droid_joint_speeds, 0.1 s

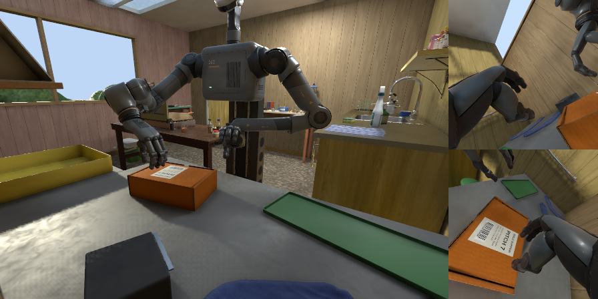R joints 43 27 -40 89 73 -75 -43, 565 2 127, 1 0 -100, -3 100 0, 55, tips 17 11 123, 27 83 125, 6 83 125, -16 83 121. L joints -13 42 -62 131 82 89 -86, 385 165 154, 86 34 -38, -35 -16 -92, 53, tips 16 -12 124, 27 -82 125, 6 -82 125, -15 -79 121. Torso joints 722. Base. Camera 966 523 339, -82 -51 -27, -53 85 1

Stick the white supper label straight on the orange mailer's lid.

[-0.34, 0.45, 0.30, 0.43, 0.06, -0.05, 0.21, 0.38, 0.000, 0.000, 0.000, 0.000, 0.000, 0.000, 0.000, 0.000, 0.000, 0.000, 0.000, 0.000, 0.00, 0.01, 0.00, 0.00, 0.00, 0.00, 0.01, 0.37, 0.000, 0.000, 0.000, 0.000, 0.000, 0.000, 0.000, 0.000, 0.000, 0.000, 0.000, 0.000, 0.001, 0.000, 0.000, 0.00]
